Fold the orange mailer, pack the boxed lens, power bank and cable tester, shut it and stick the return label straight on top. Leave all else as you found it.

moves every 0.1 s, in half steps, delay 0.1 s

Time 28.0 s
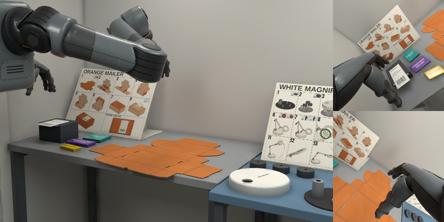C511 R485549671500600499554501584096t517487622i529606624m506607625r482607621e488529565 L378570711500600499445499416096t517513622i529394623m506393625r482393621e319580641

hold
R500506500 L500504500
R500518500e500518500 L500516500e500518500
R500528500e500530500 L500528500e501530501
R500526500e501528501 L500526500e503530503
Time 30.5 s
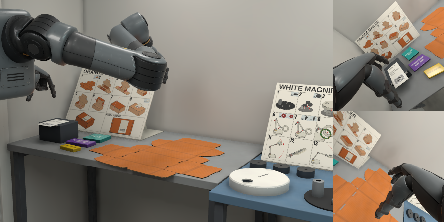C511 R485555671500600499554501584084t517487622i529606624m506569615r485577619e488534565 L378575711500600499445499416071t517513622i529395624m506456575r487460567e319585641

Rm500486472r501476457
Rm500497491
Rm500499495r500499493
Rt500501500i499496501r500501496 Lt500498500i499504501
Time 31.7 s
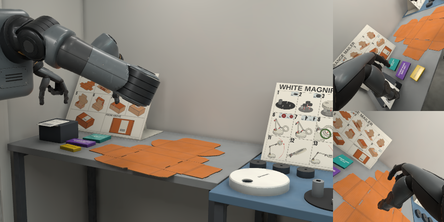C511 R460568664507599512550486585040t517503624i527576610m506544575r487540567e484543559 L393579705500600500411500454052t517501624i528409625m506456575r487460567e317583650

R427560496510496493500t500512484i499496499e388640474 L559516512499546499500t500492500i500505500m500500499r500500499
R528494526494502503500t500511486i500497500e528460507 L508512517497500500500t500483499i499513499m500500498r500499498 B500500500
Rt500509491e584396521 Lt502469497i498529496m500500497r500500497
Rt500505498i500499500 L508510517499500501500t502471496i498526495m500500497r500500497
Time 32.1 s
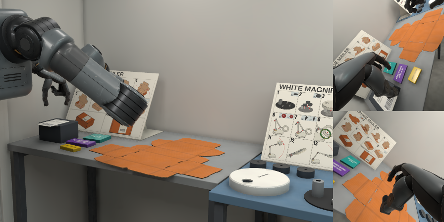C511 R456570663510598516550482585025t517516609i526571609m506544575r487540567e476555557 L395580704501600499409500460032t517488625i526422625m506456573r487459565e318583651

Rt500501499i500497499m500500498r500500498 Li499515496m500500497r500500497
R505502512m500500497r500500497 Lt500493498i500504499m500500497r500500497
Rm500500497r500500497 L501506507499500501500t500499500i500499501m500500497r500500497 B500500500
Ri500499500m500500497r500500497 L499504501m500500497r500500497
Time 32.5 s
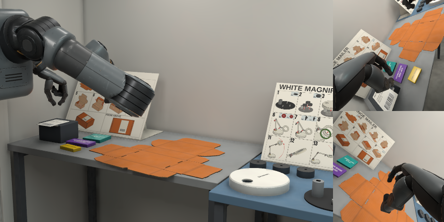C511 R456571663508599514550483585022t517518608i526568608m506544573r487540565e480549558 L395580704500600499409500460000t519464621i525442621m506456569r487459561e317583651

Rt500501500m500500497r500500497 L496500498t500501500m500500497
Rr500501498 L494498497m500500497r500499498
Lm500500497r500499498
R500502506m500500499 Lm500499498
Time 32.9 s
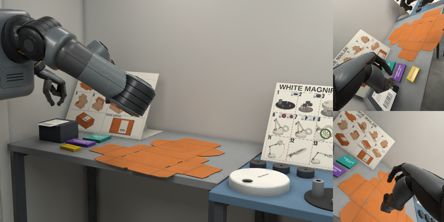C511 R456571664508599514550484585021t517519607i526567608m506544570r487541562e480549558 L394580702500600499409499460000t519465621i525441622m506456566r487459558e316583650

Lm500499498r500499499
Lr500499499
R500500506t500502500i500499500 Lt498533503i503468503m500501508r500501507 B500500500
Rt500503500i500502501m500500506r500499505 Le521506484
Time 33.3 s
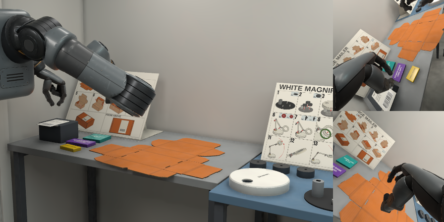C511 R456571664508599514550484585020t517519607i526567608m506544569r487541562e480549558 L394580702500600498409499460001t519465621i525441622m506455563r486458557e316583649

Rt500502500i500501501 Lm500500507e540510472
Rt500502500i500503501m500500505 Lm500500505r500501505e541508474
R513506499 Li500498500
Lm500500503r500500502
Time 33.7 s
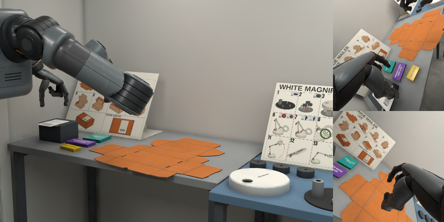C511 R456571665508599514550484585018t517522608i526569609m506544575r487540566e480549558 L393580703500600498409499460047t516497624i528410625m506456573r487460565e322585645

hold
R490496501
L493500501
hold
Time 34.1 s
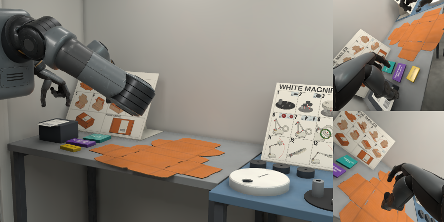C511 R456571665508599514550484585018t517523608i526570609m506544575r487540567e480549558 L394580703500600498408499460048t516498624i528409625m506456575r487460567e323585645

B495500494
B483500478
L499496496 B471501459
R494492487 L495492488 B465502449
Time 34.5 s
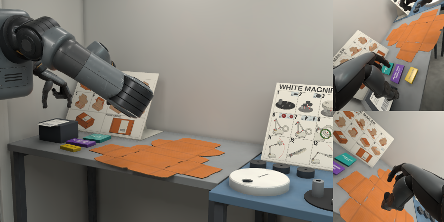C511 R458572659508599512553485583018t517523608i526570609m506544575r487540567e478549553 L397582699499600497407498463048t516498624i528409625m506456575r487460567e322585643

B468502454
R500500497 B477501470
B491500490
R503506519 L502510517 B500500496
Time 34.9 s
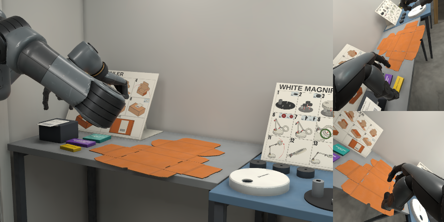C511 R457571632510599513563483576018t517523608i526570609m506544575r487540567e464549526 L402579680500600499403499475048t516498624i528409625m506456575r487460567e323585637

B502500489
B501500475
L501494489 B500500463
R501498489 B499500453
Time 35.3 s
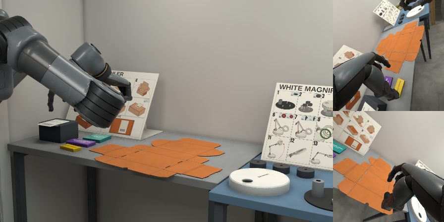C511 R461571631511599511567484573018t517523608i526570609m506544575r487540567e463550523 L408581681499600498402499480048t516498624i528409625m506456575r487460567e325585638

B499500446
B500500440
R500500503 B501500435
L501500499 B500500430
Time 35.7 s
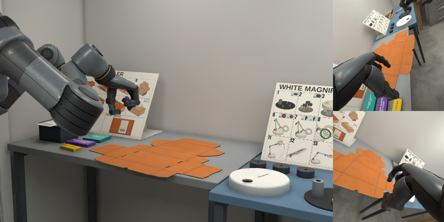C511 R469571611513599509578484561018t517523608i526570609m506544575r487540567e453549505 L426581669499600498400499497048t516498624i528409625m506456575r487460567e336585641

B500500425
R499498496 B500500421
B500500420
B500500420
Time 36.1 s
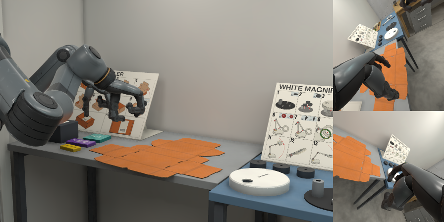C511 R475571582514599507590484541018t517523608i526570609m506544575r487540567e436549484 L446581649499600499402499520048t516498624i528409625m506456575r487460567e352585643

R500500500 B500500422
B500500424
B500500426
B500500431
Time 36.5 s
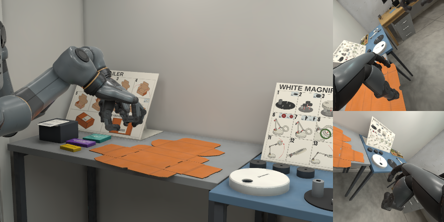C511 R474571552515599503597484518018t517523608i526570609m506544575r487540567e412549466 L462581624498600499409499542048t516498624i528409625m506456575r487460567e369585641

B500500437
R500500503 B500500444
B500500453
B500500461
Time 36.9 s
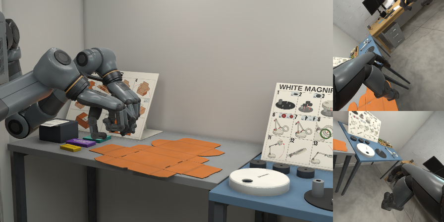C511 R468571530516599500599484500018t517523608i526570609m506544575r487540567e390549456 L470581603498600500419499558048t516498624i528409625m506456575r487460567e382585636

L500500503 B500500470
R500500503 B500500479
B500500489
R503500503 L500500503 B503500497
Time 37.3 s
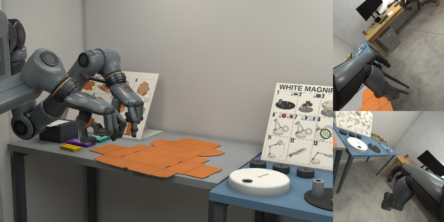C511 R464571520516599499598484492018t517523608i526570609m506544575r487540567e378549453 L472581593498600500424499565048t516498624i528409625m506456575r487460567e388585633

B512500501
B525500501
B538500500
B549500500
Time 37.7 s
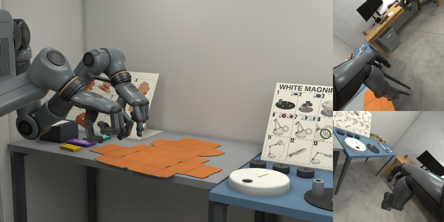C511 R471571520516599498598483492018t517523608i526570609m506544575r487540567e383550452 L478580592499600500424500565048t516498624i528409625m506456575r487460567e394585632

R509504498 L509504498 B556500499
B560500499
B561500499
B559500499
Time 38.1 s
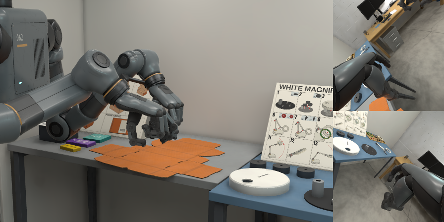C511 R497571516516599499598484492018t517523608i526570609m506544575r487540567e407550449 L504581589498600500424499565048t516498624i528409625m506456575r487460567e417585629

B554500499
B546500499
R496498501 B537500499
B525500499
